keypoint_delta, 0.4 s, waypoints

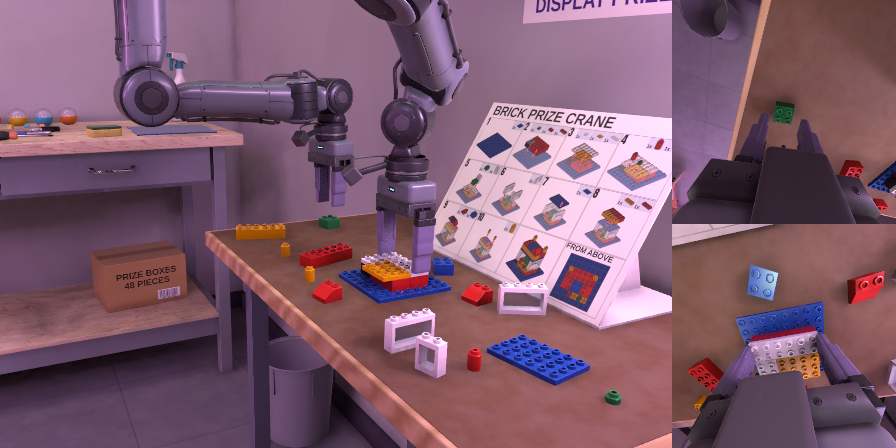R 108 289 917, 0 100 0, 45 0 -89, 89. L -9 270 1251, 0 100 0, 61 0 -80, 42. Base. Camera 332, 0 25 97, 100 -1 0

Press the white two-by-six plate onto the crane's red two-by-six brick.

R500495499498500505502500495 L500500499500501501501500502 B500500500
